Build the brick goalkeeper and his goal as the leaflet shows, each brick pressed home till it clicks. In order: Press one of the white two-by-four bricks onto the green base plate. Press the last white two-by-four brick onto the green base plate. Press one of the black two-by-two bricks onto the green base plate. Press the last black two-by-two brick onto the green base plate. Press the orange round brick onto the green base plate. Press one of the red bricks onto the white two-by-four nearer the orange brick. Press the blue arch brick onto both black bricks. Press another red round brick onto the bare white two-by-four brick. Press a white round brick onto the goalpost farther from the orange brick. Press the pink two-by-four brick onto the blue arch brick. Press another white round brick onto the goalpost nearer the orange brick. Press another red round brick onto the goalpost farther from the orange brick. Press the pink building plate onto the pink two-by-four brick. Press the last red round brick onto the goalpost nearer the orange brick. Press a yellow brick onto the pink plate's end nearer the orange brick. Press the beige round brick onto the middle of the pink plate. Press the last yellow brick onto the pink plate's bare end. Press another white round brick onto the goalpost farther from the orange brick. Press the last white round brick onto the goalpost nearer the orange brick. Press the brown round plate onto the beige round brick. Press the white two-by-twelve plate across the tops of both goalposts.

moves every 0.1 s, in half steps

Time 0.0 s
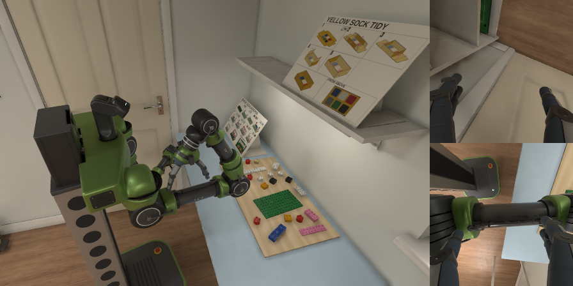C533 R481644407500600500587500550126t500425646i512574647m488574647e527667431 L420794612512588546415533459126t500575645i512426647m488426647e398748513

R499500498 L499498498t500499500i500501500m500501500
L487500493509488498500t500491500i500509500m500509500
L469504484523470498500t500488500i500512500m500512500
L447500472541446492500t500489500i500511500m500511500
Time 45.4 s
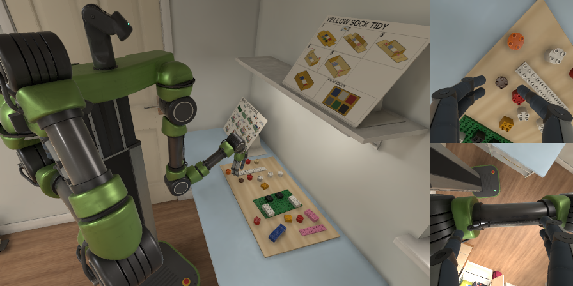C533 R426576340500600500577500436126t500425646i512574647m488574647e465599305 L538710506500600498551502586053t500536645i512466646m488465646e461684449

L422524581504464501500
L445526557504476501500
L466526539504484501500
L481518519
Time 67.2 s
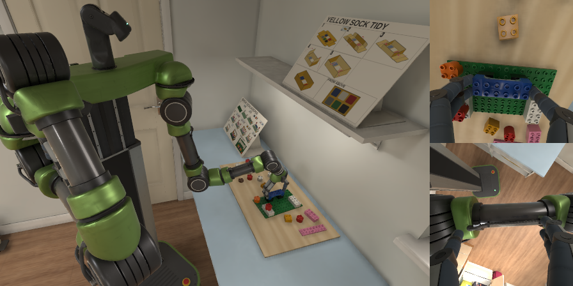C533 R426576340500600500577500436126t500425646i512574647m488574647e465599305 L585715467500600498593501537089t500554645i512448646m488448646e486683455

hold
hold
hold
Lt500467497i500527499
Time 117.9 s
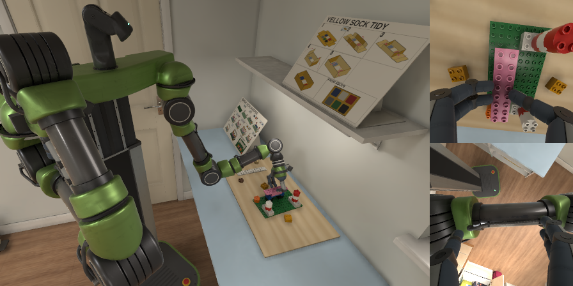C533 R426576340500600500577500436126t500425646i512574647m488574647e465599305 L585711467501600497537497407021t500519628i512481630m488481630e498679462

hold
hold
hold
Lm500502499
Lt500502505i500499503m500499503
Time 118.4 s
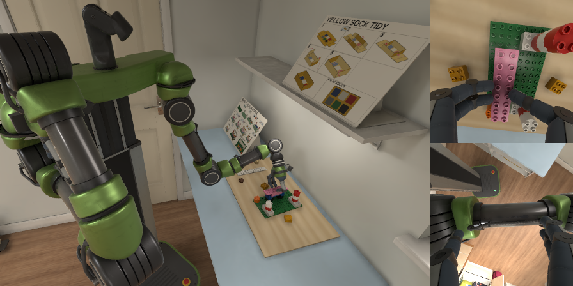C533 R426576340500600500577500436126t500425646i512574647m488574647e465599305 L585711467501600497537497407021t500519628i512481630m488481630e498679462

Lt500521516i500479515m500479515
Lt500544519i500457518m500457518
Lt500548512i500451510m500451510
hold
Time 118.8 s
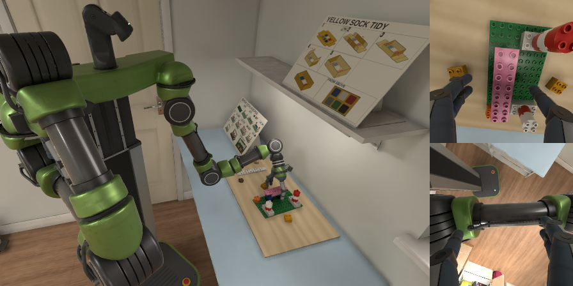C533 R426576340500600500577500436126t500425646i512574647m488574647e465599305 L585711467501600497537497407111t500564648i512436648m488436648e498679462

hold
Lt500508498i500494499m500494499
hold
Lt500503499
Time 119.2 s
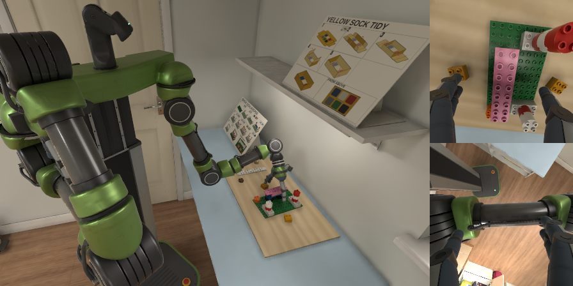C533 R426576340500600500577500436126t500425646i512574647m488574647e465599305 L585711467501600497537497407126t500575645i512426647m488426647e498679462

hold
L497496501
L497490501
L497486501
L498478499
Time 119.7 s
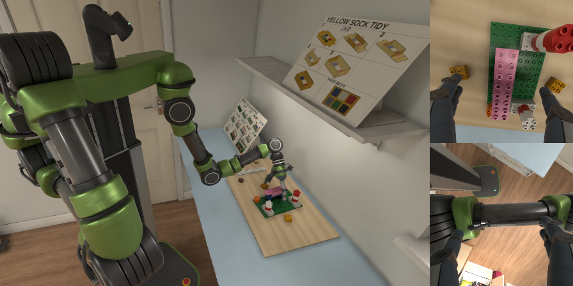C533 R426576340500600500577500436126t500425646i512574647m488574647e465599305 L585709467501600497537497407126t500575645i512426647m488426647e498679462

L498472499
L498468499
L498470499
L498478499
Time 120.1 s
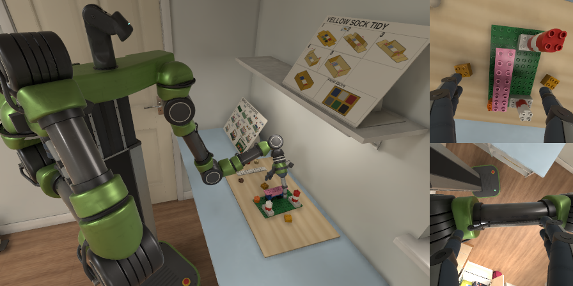C533 R426576340500600500577500436126t500425646i512574647m488574647e465599305 L585705467501600497537497407126t500575645i512426647m488426647e500679463

hold
hold
hold
hold
L491486514499510496500t500491500i500509500m500509500
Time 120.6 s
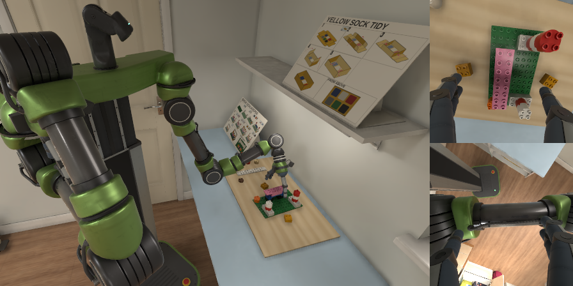C533 R426576340500600500577500436126t500425646i512574647m488574647e465599305 L585704467501600497537497407126t500575645i512426647m488426647e500678463

L485474531500522487500t500488500i500512500m500512500
L476472559503530465500t500488500i500511500m500511500
L467478580511532442500t500489499i500510499m500510499
L458488593526538431500t500489500i500511500m500510500
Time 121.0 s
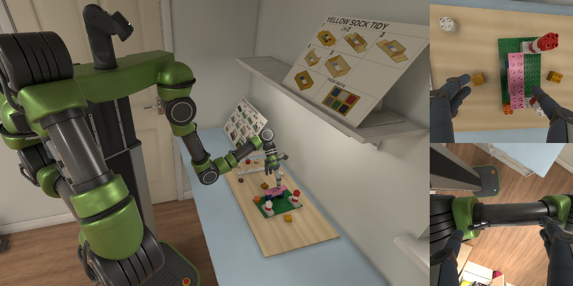C533 R427576340500600500577500436126t500425646i512574647m488574647e465599305 L582700478523597498519494402099t500559645i512442647m488442647e495680465

L455492595544544433500t500488500i500511500m500511500
L460498588563552445500t500488500i500512500m500511500
L467504578575556458500t500488500i500511500m500511500
L474506565585558474500t500488500i500511500m500511500
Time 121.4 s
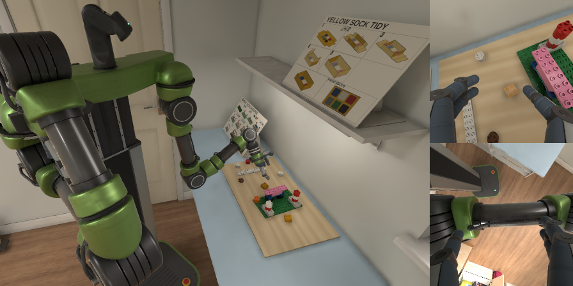C533 R426576340500600500577500436126t500425646i512574647m488574647e465599305 L577699492553583516494522403075t500546645i512454647m488454647e480684461

L476506557587560485500t500495500i500511500m500511500
L479506550587564498500t500495500i500505500m500505500
L480506546585566510500t500496500i500504500m500505500
L481504544582568519500t500492499i500505499m500505499
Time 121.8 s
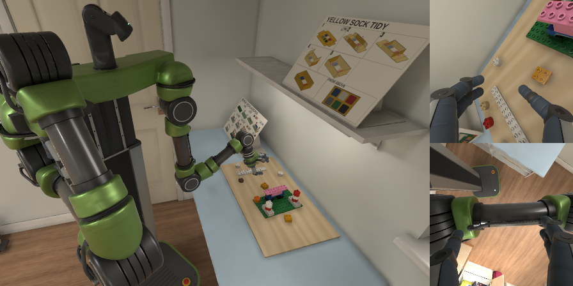C533 R426576340500600500577500436126t500425646i512574647m488574647e465599305 L573700503567566533460570441057t500537646i512463647m488463647e473685457

L483504545579568529500t500498500i500502500m500503500
L485504545574568538500
L485506545569568545500
L484506547562568553500
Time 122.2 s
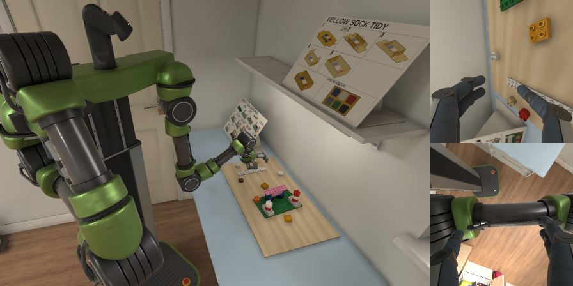C533 R426576340500600500577500436126t500425646i512574647m488574647e465599305 L570701511567566534431572498053t500536646i512465647m488465647e473684456

L483506551555568561500
L483506557546566570500
L482508566535564577500
L478512577521560583500
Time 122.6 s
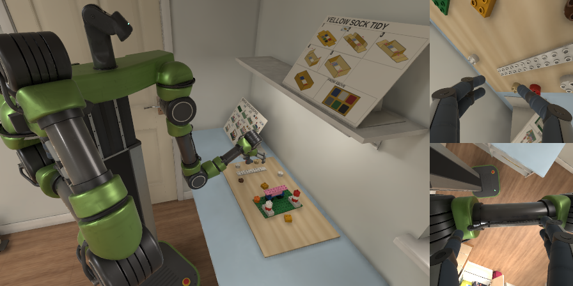C533 R426576340500600500577500436126t500425646i512574647m488574647e465599305 L568703519552580530417539540054t500536646i512465647m488465647e481683460

L475518587505558584500
L474524595486552580500
L474528597471546573500
L474532588468542557500
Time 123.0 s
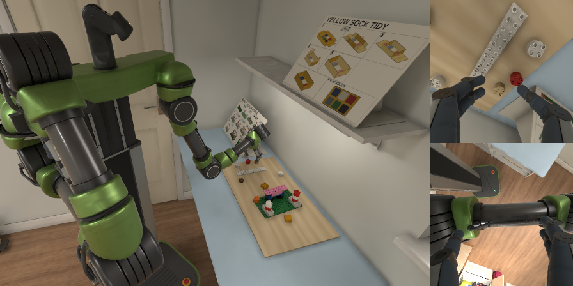C533 R426576340500600500577500436126t500425646i512574647m488574647e465599305 L563709537512599511427501569054t500536646i512465647m488465647e497678472

L476536572473538537500
L481538549483530520500
L487534527491520508500
L492522510
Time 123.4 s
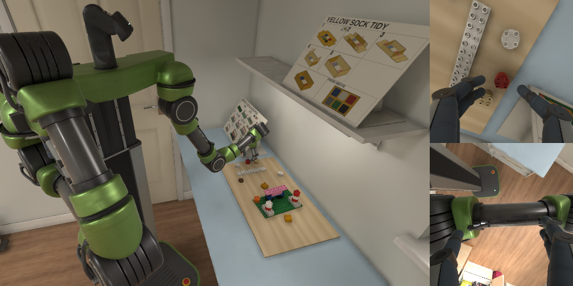C533 R426576340500600500577500436126t500425646i512574647m488574647e464599305 L560715545500600499440500580054t500536646i512465647m488465647e503674480

hold
hold
L498500499
hold
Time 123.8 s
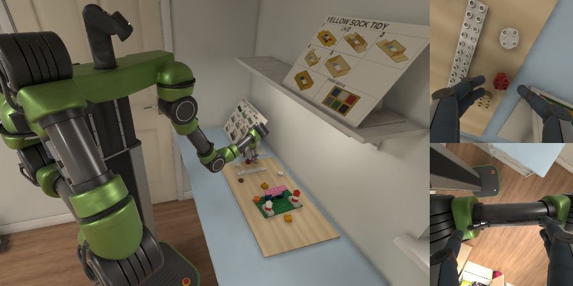C533 R426576340500600500577500436126t500425646i512574647m488574647e465599305 L560716545500600499441500580054t500536646i512465647m488465647e502674480

L498502499t500496500i500504500m500504500
L498514499t500495500i500505500m500505500
L500526500t500495500i500505500m500505500
L500532500t500495500i500505500m500506500
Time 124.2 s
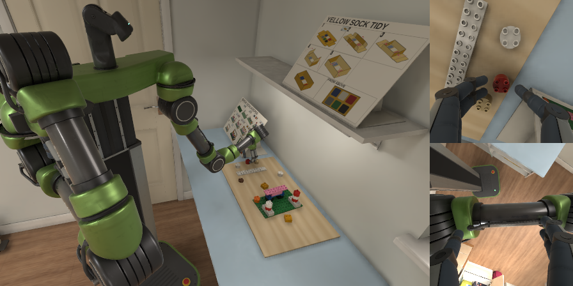C533 R426576340500600500577500436126t500425646i512574647m488574647e464599305 L560719545500600499441500580044t500531646i512469647m488470647e502674480

L500530500t500495500i500506500m500506500
L498520499t500495500i500506500m500506500
Lt500495500i500506500m500506500
Lt500495500i500506500m500506500
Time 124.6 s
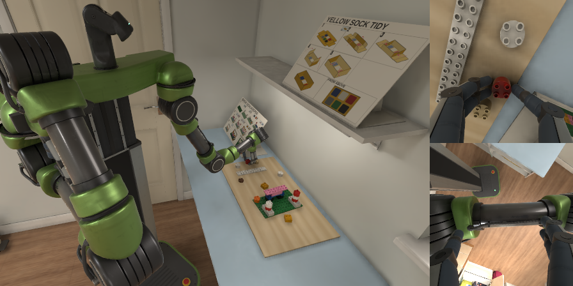C533 R426576340500600500577500436126t500425646i512574647m488574647e465599305 L560723545500600499441500580031t500525646i512476647m488477647e502674479

Lt500495500i500506500m500506500
Lt500495500i500506500m500506500
L498494499t500499500i500501500m500501500
L497474495501502498500t500489496i500508497m500508497
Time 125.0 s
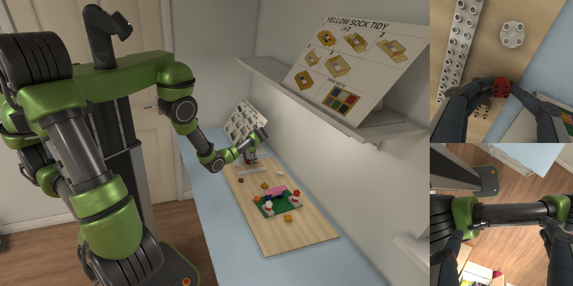C533 R426576340500600500577500436126t500425646i512574647m488574647e464599305 L560722545500600499441500580026t500523646i512479647m488480647e502674479

L499452485501508498500t500478490i500516493m500516493
L503432453500526500500t500472486i500522490m500522490
L507426416500544500500i500522491
L513430380500562500500i500523491m500522491
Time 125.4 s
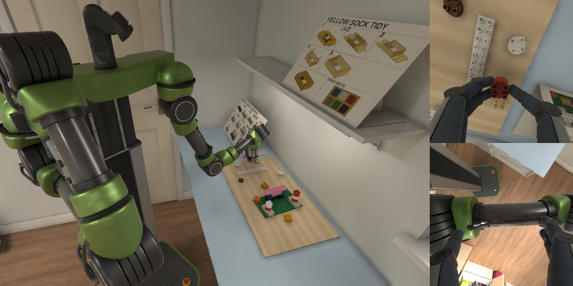C533 R426576340500600500577500436126t500425646i512574647m488574647e464599305 L561711536500600500456500590022t500519644i512480646m488481646e500676475

L516440360498572499500t500475488
L516452351498578499500
L518460348496580501500
L516466347496582501500
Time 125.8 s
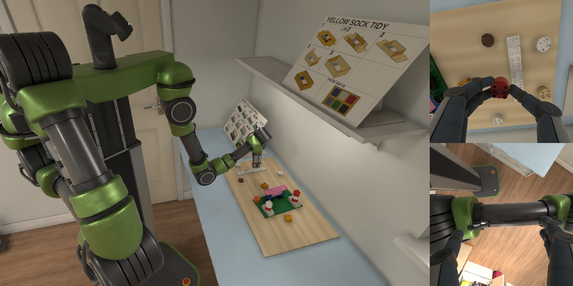C533 R426576340500600500577500436126t500425646i512574647m488574647e465599305 L565703510500600499501501600022t500519644i512480646m488481646e492681464

L516472345496582501500
L517476343496582499500
L520480342496582499500
L520484342496582501500
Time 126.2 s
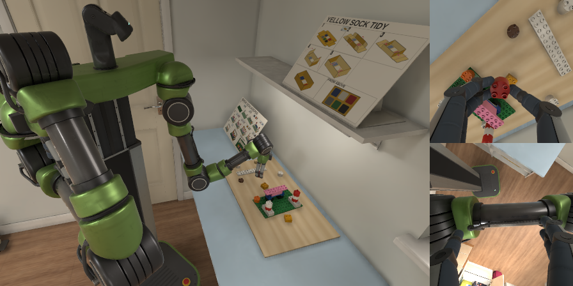C533 R426576340500600500577500436126t500425646i512574647m488574647e465599305 L568699482499600498548502587022t500519644i512480646m488481646e485683457

L519490344497582501500
L520496348497580501500
L517502356497576501500
L515508374496566501500
